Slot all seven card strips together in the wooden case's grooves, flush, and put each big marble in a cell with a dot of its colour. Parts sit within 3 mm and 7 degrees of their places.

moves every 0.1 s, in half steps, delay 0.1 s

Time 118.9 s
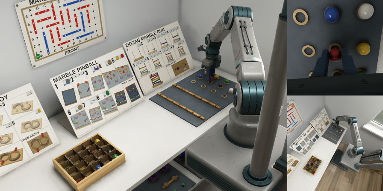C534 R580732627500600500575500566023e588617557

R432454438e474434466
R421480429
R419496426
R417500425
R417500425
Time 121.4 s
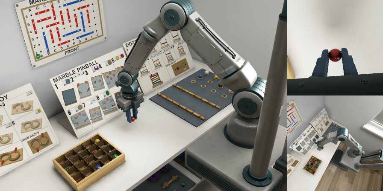C534 R470725528500600500575500566023e519597506

R419500426e459526464
R419500426
R419502426
R419502426
R421504429
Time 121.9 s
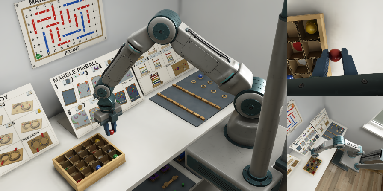C534 R447725508500600500575500566023e507605495

R435510442
R453516458
R477510477497500501500
hold
hold
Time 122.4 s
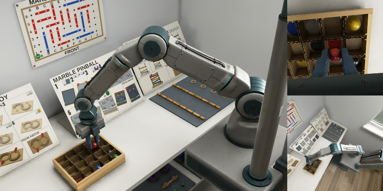C534 R434728496500600500575500566023e501612490

hold
R499514502
R498526503
R498520503
R499506502503500499510
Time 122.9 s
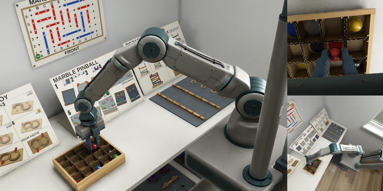C534 R434731496500600499575500566023e500614490

R502500501503500499508
R501500498500500500500
hold
hold
hold
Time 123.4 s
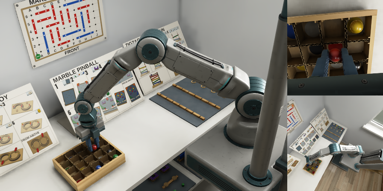C534 R434731496500600500575500566031e500614489

R503496502
R513480510
R529464522500500500507
R552468541
R575484557
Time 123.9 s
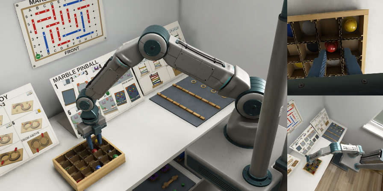C534 R439726499500600500575500566038e505607492

R585496565
R586498566
R587500564
R587502564
R585502565
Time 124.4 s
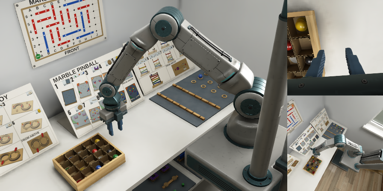C534 R462726517500600500575500566038e516597503

R585500565
R586500566
R586500566
R586502563
R585502565
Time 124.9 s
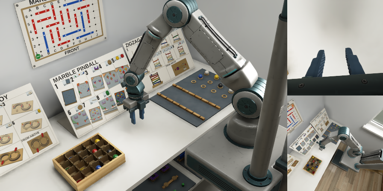C534 R485726535500600500575500566038e529592514

R586502566
R586500566
R585500565
R585500565
R586502566
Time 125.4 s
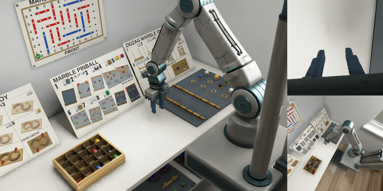C534 R509726552500600500575500566038e543591526

R586502566
R586502563502500501500
R585500565
R585500565e567508536
R585500565
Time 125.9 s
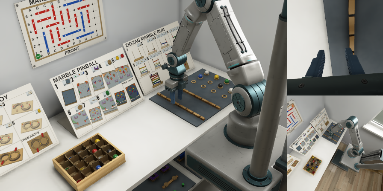C534 R532726570500600500575500566038e560591535

R586500566
R585502565
R586502563
R587500564
R586500566
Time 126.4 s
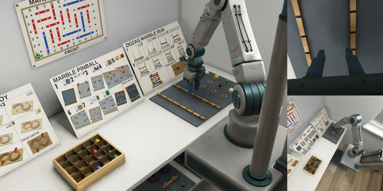C534 R556727588500600500575500566038e577596543

R585502565
R585502565
R585500565
R585502565
R582506561
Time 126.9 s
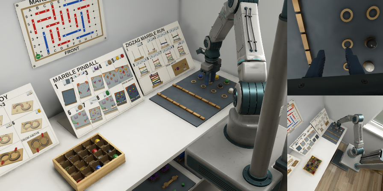C534 R579727605500600500575500566038e592604549

R568514550
R547518535
R522512518
R508504507
hold
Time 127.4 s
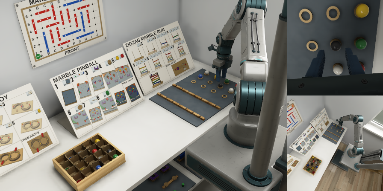C534 R593730615500600500575500566038e598610552

hold
R498518499
R499536497
R499542497
R500538500
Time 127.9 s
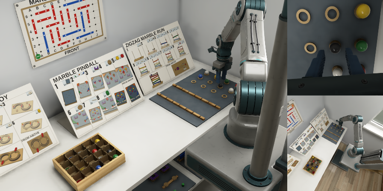C534 R593735615500600500575500566038e598614554

R500530500
R500520500
hold
R498502499
R498500499500500500462
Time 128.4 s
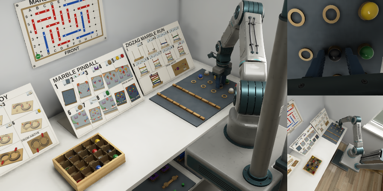C534 R593741615500600500575500566038e598617556

R500500500
hold
hold
R500494500
R498470499
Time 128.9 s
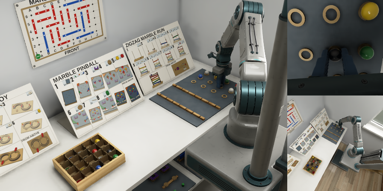C534 R593741615500600500575500566023e598617556

R494442494
R474426477
R451430461
R429454448
R417480436
